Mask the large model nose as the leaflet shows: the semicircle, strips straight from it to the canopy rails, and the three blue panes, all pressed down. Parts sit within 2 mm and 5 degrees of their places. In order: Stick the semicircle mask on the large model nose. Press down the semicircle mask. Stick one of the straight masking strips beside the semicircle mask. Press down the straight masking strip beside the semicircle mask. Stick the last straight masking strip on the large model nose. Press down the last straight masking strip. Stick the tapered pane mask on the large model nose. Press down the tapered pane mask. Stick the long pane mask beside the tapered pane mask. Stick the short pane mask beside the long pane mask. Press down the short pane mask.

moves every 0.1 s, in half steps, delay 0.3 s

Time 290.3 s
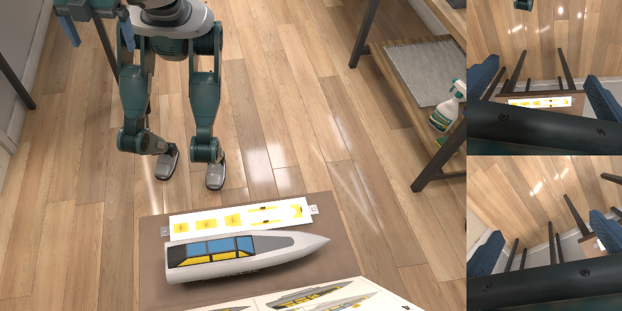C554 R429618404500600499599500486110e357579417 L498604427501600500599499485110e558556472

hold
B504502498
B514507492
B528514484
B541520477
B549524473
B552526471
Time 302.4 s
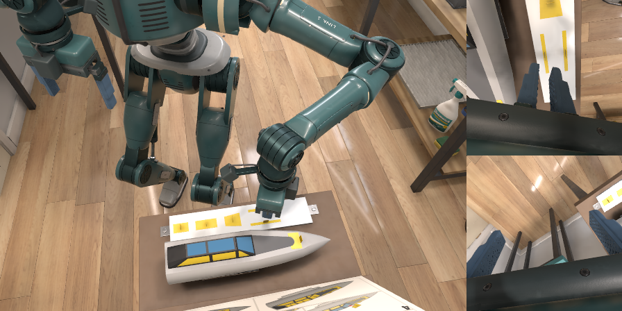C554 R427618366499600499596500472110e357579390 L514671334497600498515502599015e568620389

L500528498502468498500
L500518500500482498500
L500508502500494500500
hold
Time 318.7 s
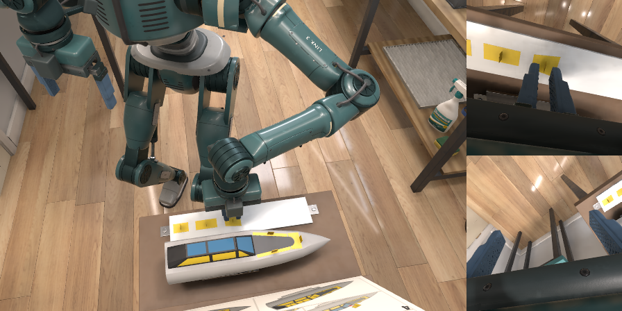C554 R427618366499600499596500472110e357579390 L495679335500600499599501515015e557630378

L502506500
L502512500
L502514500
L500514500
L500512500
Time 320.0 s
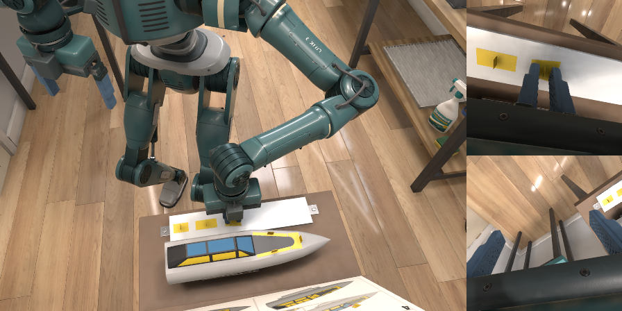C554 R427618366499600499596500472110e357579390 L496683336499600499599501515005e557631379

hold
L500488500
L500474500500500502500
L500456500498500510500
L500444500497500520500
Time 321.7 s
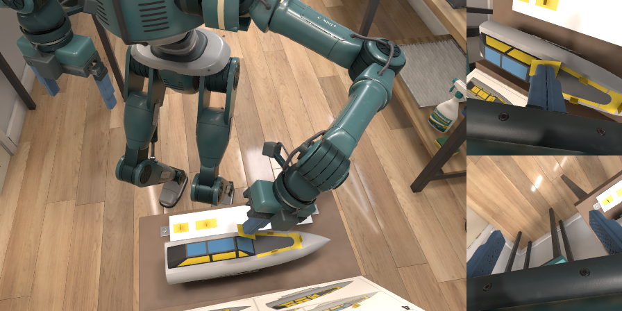C554 R427618366500600499596500472110e357579390 L504656315447585492584553512000e567619386

hold
hold
hold
L496506499
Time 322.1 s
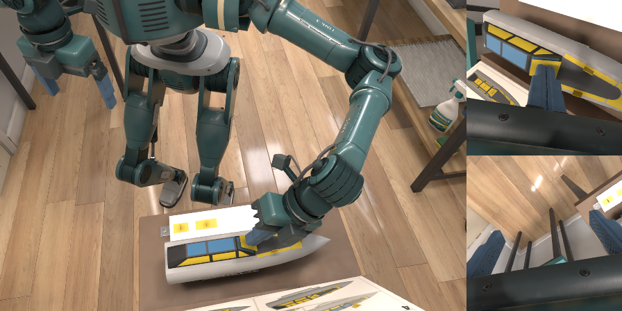C554 R427618366499600499596500472110e357579390 L504658313444582491581557512000e566620386

L494508501
L494508501502500500500
L496508499
L496506499
L496506499
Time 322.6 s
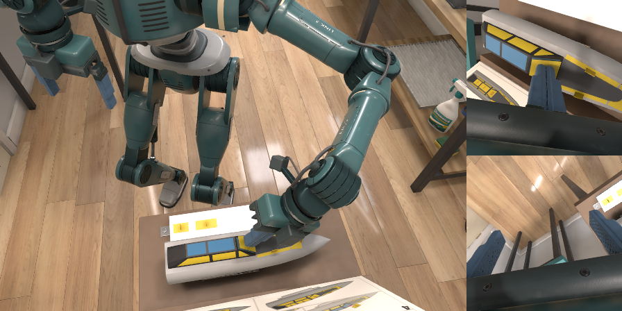C554 R427618366499600499596500472110e357579390 L503659313444582491582557512000e566621385

hold
L498504500500500500515
hold
L498502500
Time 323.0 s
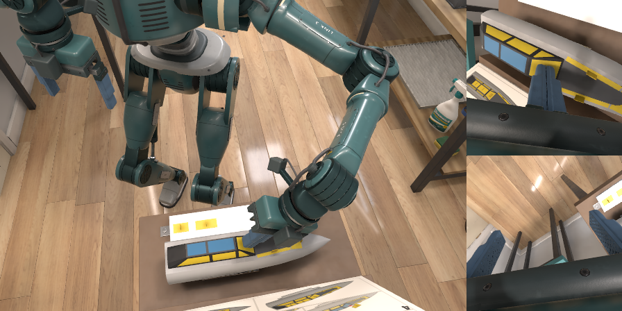C554 R427618366499600499596500472110e357579390 L502659313444582491581557512000e565621385

hold
hold
hold
hold
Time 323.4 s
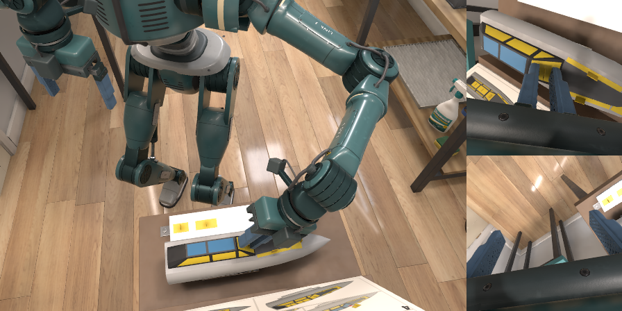C554 R427618366499600499596500472110e357579390 L502660313444582491581557512015e565622385

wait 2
L500504502
L498506502
L496506499
L496504499
L496504499
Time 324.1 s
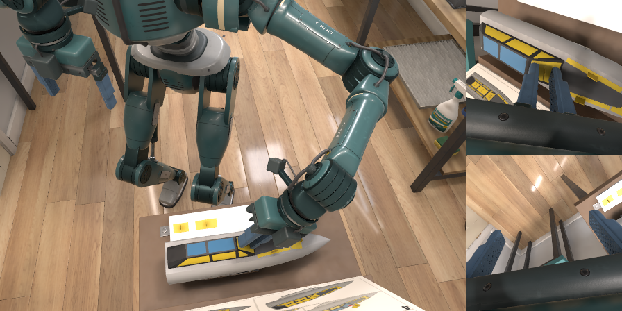C554 R427618366499600499596500472110e357579390 L502660313444582491581557512015e565622385

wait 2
L506490501
L513476505500500498500
L505464515502500490500
L485466531504500482500
L454478547504500474500
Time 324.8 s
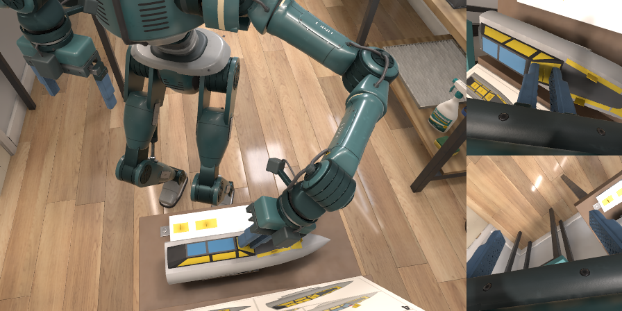C554 R427618366499600500596500472110e357579390 L503659313444582491582557512015e566620385

L431492560505500468500
L418508563506500466500
L423524558505500468500
L440552546505500468500
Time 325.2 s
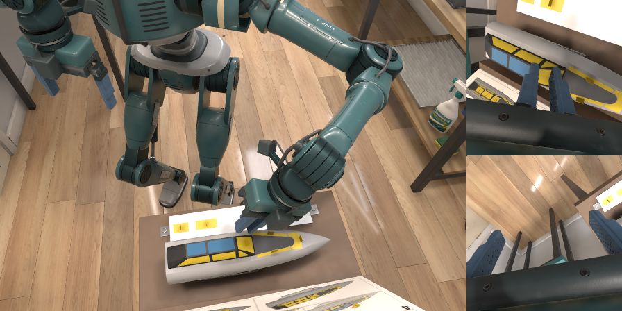C554 R427618366499600499596500472110e357579390 L497654321457590493589543513015e564620382

L458578533505500468500
L478588517505502470500
L492584506504502472500
L500564502503500480500
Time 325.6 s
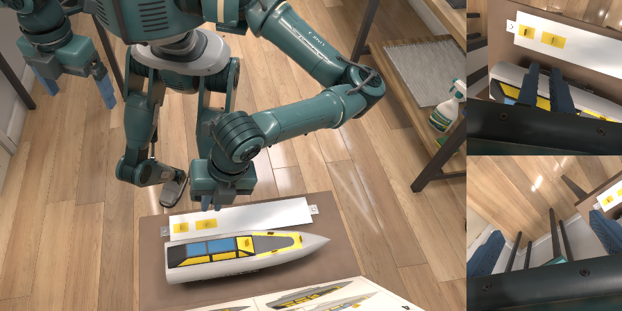C554 R427618366499600499596500472110e357579390 L484659331477597496596523515015e556626375

L500544500501500486500
L500522500
L500508500500500498500
hold
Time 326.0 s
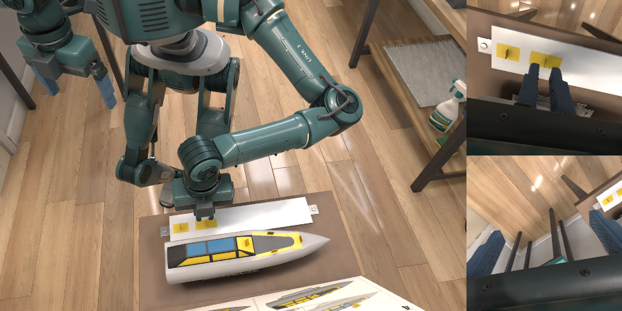C554 R427618366499600499596500472110e357579390 L481677333498600499599503515015e547634370

hold
L500506500
L500512500
L500516500
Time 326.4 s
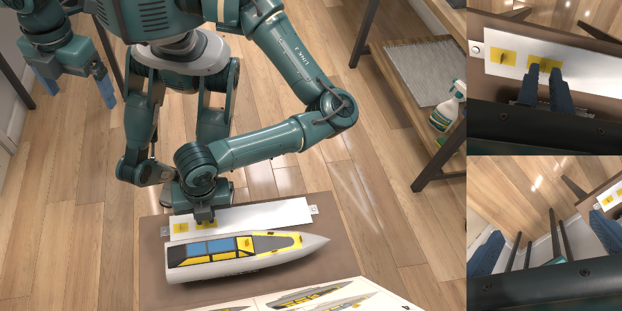C554 R427618366499600499596500472110e357579390 L481679333500600499599500515015e546634370

L500516500
L500512500
L500506500
hold
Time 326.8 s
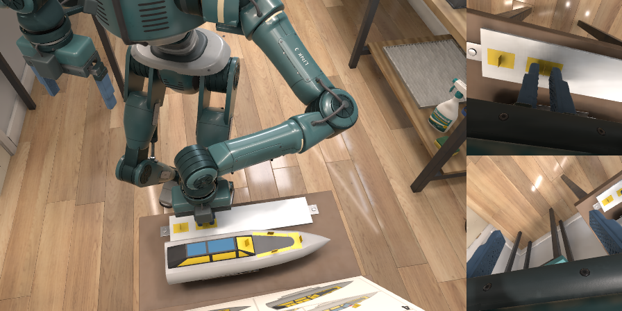C554 R427618366499600499596500472110e357579390 L481682333500600499599500515015e546635370

hold
L500500500500500500485
hold
hold
hold
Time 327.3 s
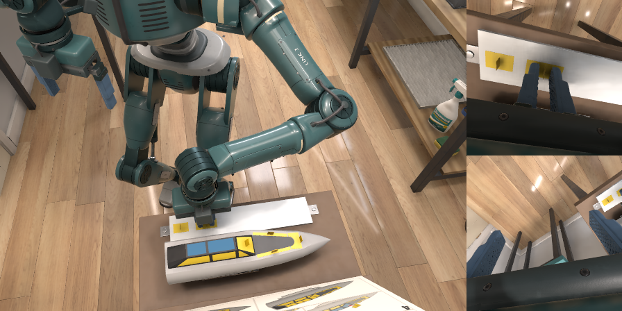C554 R427618366499600499596500472110e357579390 L481683333500600499599501515015e546635370

hold
hold
L500488500
L500474500
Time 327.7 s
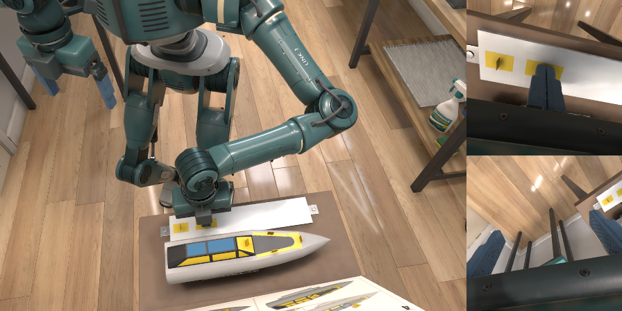C554 R427618366499600499596500472110e357579390 L481683333500600499599501515000e546635370

L500456498
L500442500
L500426498
L501414494e503448476
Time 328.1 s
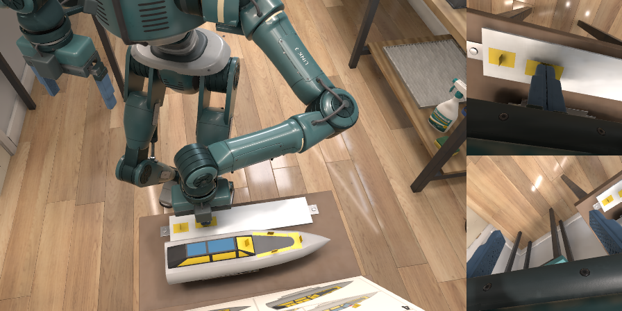C554 R427618366499600499596500472110e357579390 L481678333500600499599501515000e546634369

L508414481e508426473
L516422465e507432479
L525446444
L533468429e496470489
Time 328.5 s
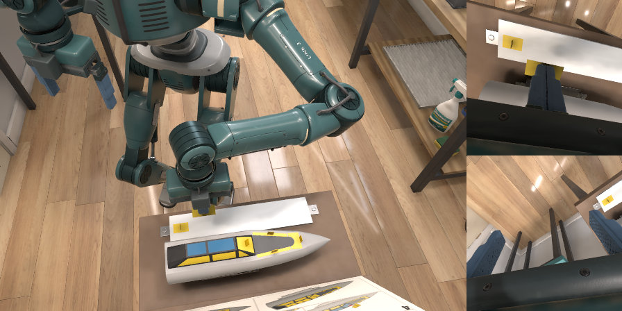C554 R427618366499600499596500472110e357579390 L482661332500600499599500514000e547623365

L533488428e494472488
L529498435
L520506455
L512510474
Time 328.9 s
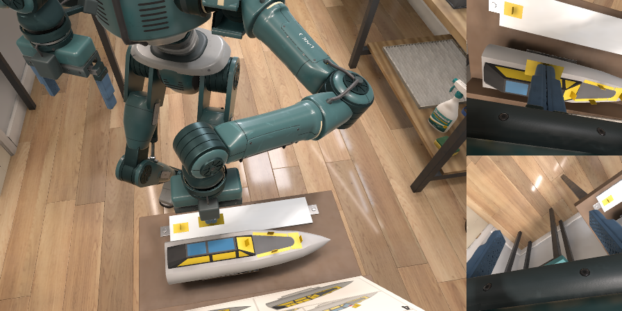C554 R427618366499600499596500472110e357579390 L488653318500600500599500515000e547615362

L505508487
hold
L500502498
hold
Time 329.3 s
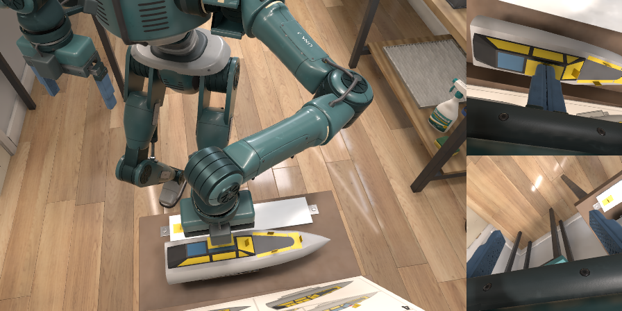C554 R427618366499600499596500472110e357579390 L491654311500600499599500515000e545615361

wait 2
L500506500
L500510500502500500500
L500512500
L498508500
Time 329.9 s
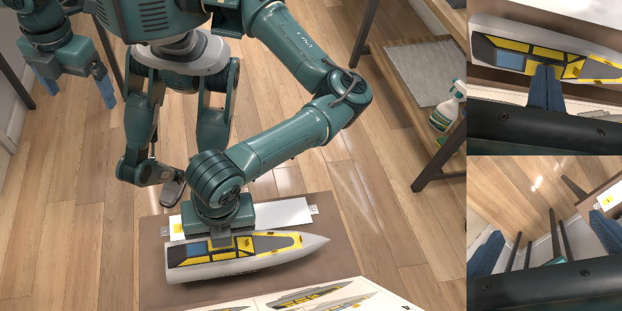C554 R427618366499600499596500472110e357579390 L491655311500600499599500514000e545615361

L500506500
L500504500500500500515
hold
L500500500
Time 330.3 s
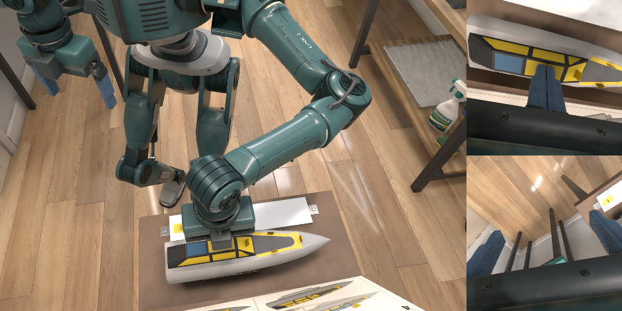C554 R427618366499600499596500472110e357579390 L491656311500600500599500514000e545616361

hold
hold
hold
L500502498
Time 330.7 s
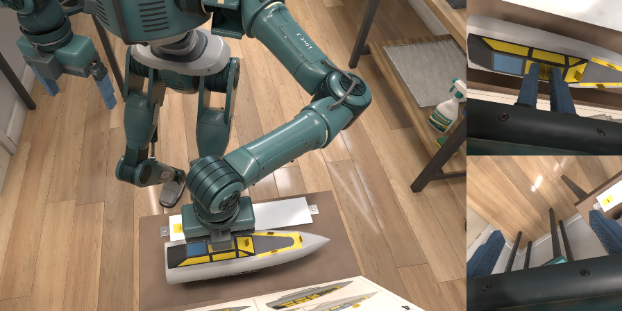C554 R427618366499600499596500472110e357579390 L491657311500600500599500514015e545616361

L500506498498500500500
L500508500
L500508500
L500506500
hold
